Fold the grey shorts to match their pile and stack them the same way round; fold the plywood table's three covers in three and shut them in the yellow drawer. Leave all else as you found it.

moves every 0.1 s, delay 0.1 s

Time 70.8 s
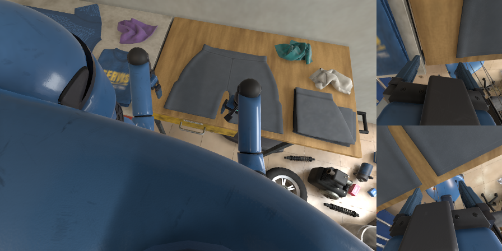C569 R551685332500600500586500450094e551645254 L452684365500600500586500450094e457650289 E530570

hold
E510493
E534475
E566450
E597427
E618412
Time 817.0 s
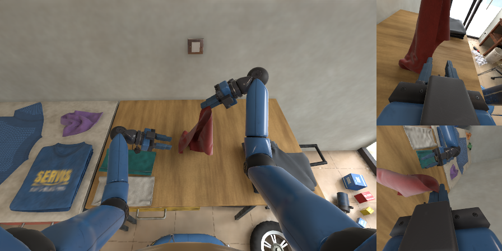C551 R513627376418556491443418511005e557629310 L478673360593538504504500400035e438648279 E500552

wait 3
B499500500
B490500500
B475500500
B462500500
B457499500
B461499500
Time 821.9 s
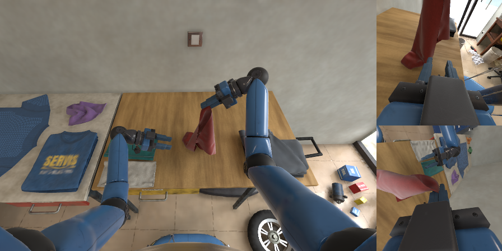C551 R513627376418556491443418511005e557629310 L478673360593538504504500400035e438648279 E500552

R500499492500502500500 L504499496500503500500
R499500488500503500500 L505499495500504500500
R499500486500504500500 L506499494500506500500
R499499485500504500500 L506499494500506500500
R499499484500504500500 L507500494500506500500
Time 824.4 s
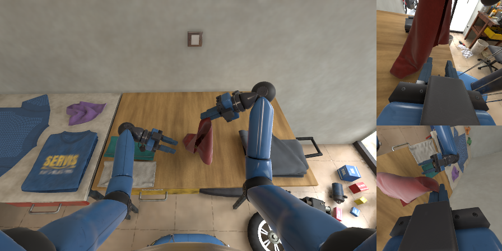C551 R512626361417556502445418519005e556640296 L484673354591538485483500401035e440647284 E500552

hold
hold
L503500500500501500500
L508501499500502500500
L513501499500503500500
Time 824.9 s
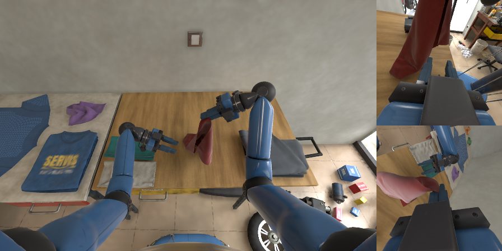C551 R512626361417556502445418519005e556640296 L485673354591537484482500402035e440646284 E500552

R500500500 L517502499500504500500
L520502499500504500500
L522502499501505500500
L520502499500505500500
L518502499500504500500
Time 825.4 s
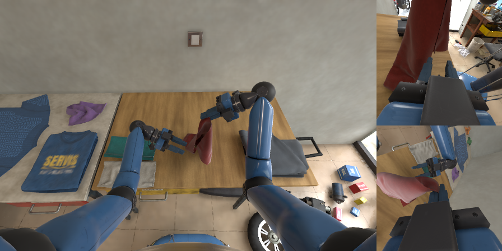C551 R512626361417556502445418519005e556640296 L496674354590537476474500403035e444645288 E500552

L514501499500503500500
L509500499500502500500
L504500499
hold
hold
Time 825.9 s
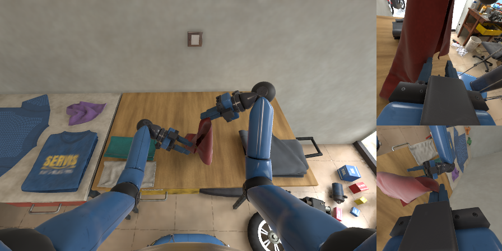C551 R512626361417556502445418519005e556640296 L501675353589537472470500405035e446643290 E500552

hold
L500500500
hold
hold
hold
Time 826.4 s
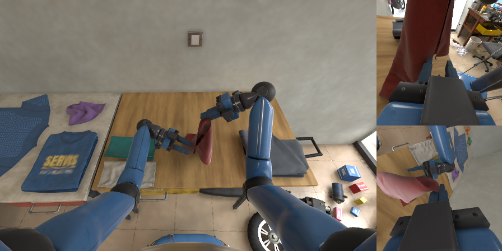C551 R512626361417556502445418519005e556640296 L501675354589537472470500405035e446643290 E500552

hold
L502500500
L504500500
L507500499
L508500499
L509500498
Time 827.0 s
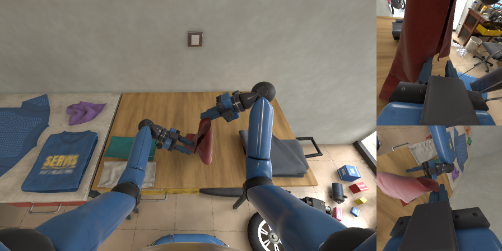C551 R512626361417556502445418519005e556640296 L504675353589537472470500405035e447643290 E500552

L510500497
L510501497
L509500496
L510500495
L510500496
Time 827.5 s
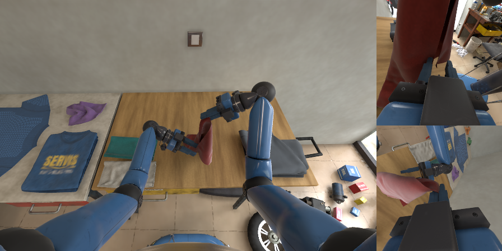C551 R512626361417556502445418519005e556640296 L509675352588537472470500405035e449644289 E500552

L508499497
L506499497
L503500498
L501500499
hold
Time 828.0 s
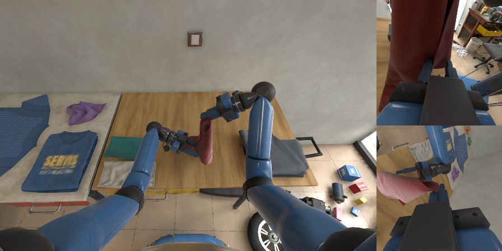C551 R512626361417556502445418519005e556640296 L512675350589537472470500405035e450645288 E500552

hold
hold
hold
hold
hold
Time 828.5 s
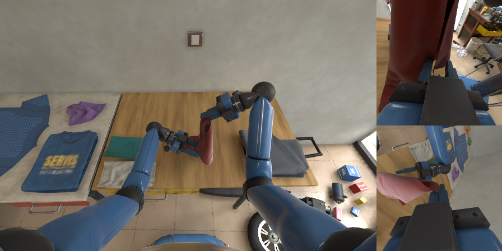C551 R512626361417556502445418519005e556640296 L512675350589537472470500405035e450645288 E500552

hold
L500500500500500500487
hold
hold
hold
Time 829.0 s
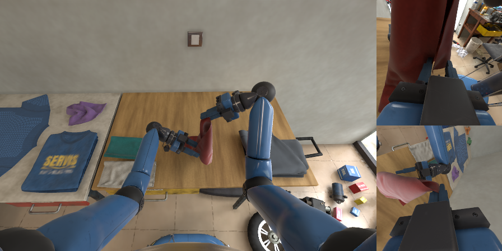C551 R512626361417556502445418519005e556640296 L512675350589537472470500405035e450645288 E500552

hold
hold
hold
hold
L500499499500500500490
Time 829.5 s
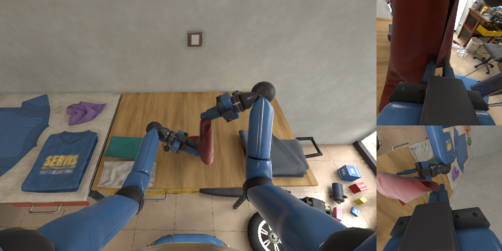C551 R512626361417556502445418519005e556640296 L512675350589537472470500405022e450645288 E500552

hold
hold
L500500500
L500500500500500500494
L500500500500500500494
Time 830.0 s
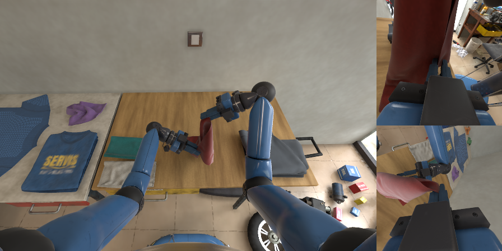C551 R512626361417556502445418519005e556640296 L512675350589537472470500405005e450645288 E500552

L500500500500500500495
hold
hold
hold
hold
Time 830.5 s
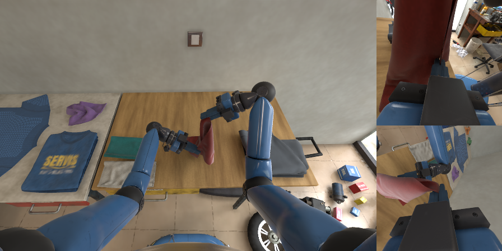C551 R512626361417556502445418519005e556640296 L512675350589537472470500405002e450645288 E500552

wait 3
R500499501500501500500 L498499501501500501500
R501498502500503500500 L496498502501499501500
R501498504500504500500 L494497504501498502500
R501498506499505500500 L492496506502497503500
R502497508498506499500 L490495508503497503500
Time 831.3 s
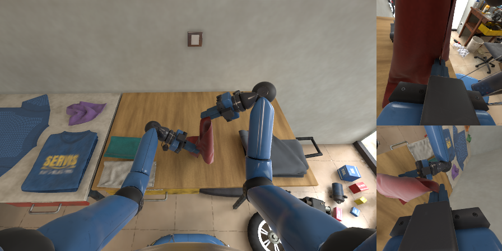C551 R512626363417556505446418521005e556640296 L510674352588540475472501404002e449645287 E500552

R503496509498507499500 L488495509504496504500
R502496510498508500500 L487494510504495505500
R502496511499509500500 L487493511504495505500
R503495510499509499500 L487493511504495505500
R503495510498509499500 L486493511504495505500
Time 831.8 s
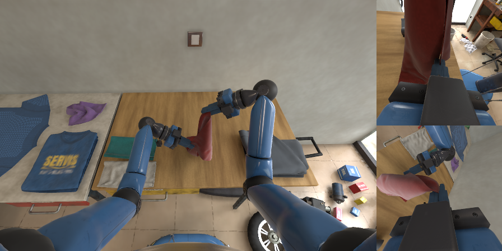C551 R513624368419557514449420531005e556640296 L504672357586548484479505402002e447646286 E500552

R502496511498509500500 L486492511504495504500
R502496512498509500500 L486491512504495505500
R503496512497510500500 L486489514505494506500
R503496512497511499500 L485487515505494506500
R503495513498511499500 L484486515505494506500
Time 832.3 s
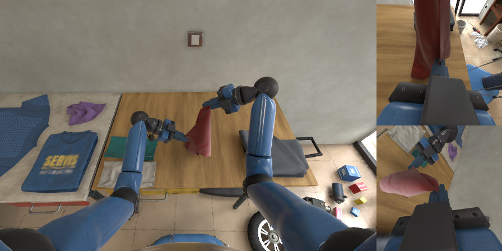C551 R515622375424559527456422545005e556639298 L495666365581558499490513401002e445645287 E500552

R503494514498511499500 L484486516505493506500
R504494514497511500500 L484485516505493506500
R504494514497512500500 L485484516505493506500
R504495514498512499500 L486483516506493507500
R503495514498511499500 L486483517506494507500
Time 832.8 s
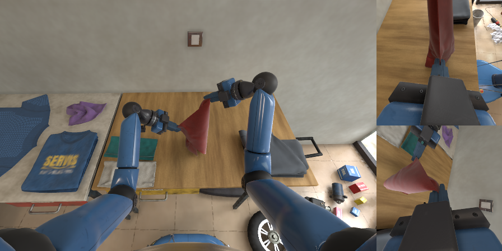C551 R517619383432561540467425557005e554637301 L486658374573567515500521402002e444644290 E500552

R503494514497511500500 L487482517505494506500
R503494514497511500500 L488481516505493506500
R503495514497512499500 L488480517505493507500
R504495514498512499500 L488478518505493507500
R504494514498511499500 L488477518506494506500
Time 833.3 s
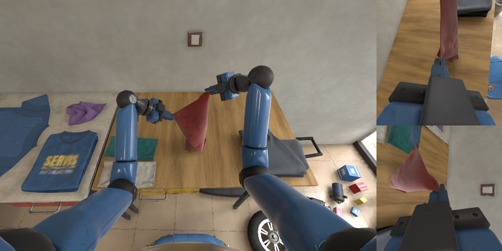C551 R519616391443564551480429567005e552634304 L479647383561573530509532406002e444640295 E500552

R503495513497511499500 L489477518506494506500
R503495513497512500500 L490477518505493506500
R503495513498511500500 L492478517505493506500
R503495512498510499500 L493478516505494506500
R503495512498510499500 L494479515504495506500
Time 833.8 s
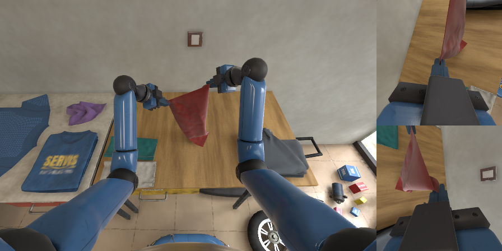C551 R520614399455568558494432573005e549630309 L473635393547576545516542411002e445635303 E500552

R503496511498509500500 L495480514504495505500
R503496510498509500500 L496480514505495505500
R502495510498509499500 L497479515505495505500
R502496511498509499500 L497478515504494505500
R503496511498508500500 L497478515504494505500
